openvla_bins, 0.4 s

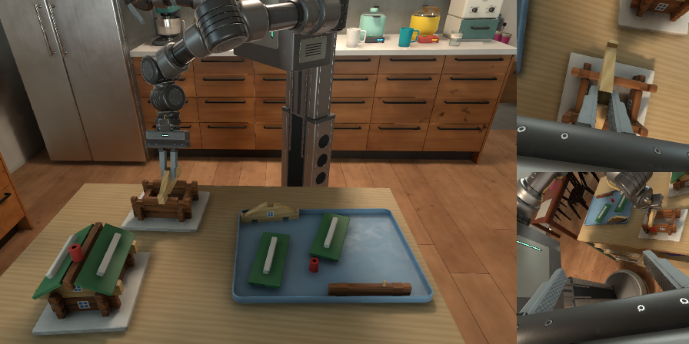R -326 -521 1131, 60 78 -18, -80 57 -18, 110. L -250 5 981, -2 99 11, -100 -2 8, 16. Base. Camera 639, -2 -86 -51

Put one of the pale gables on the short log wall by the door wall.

128 128 128 128 128 128 255 76 127 143 128 128 128 1 128 128 128
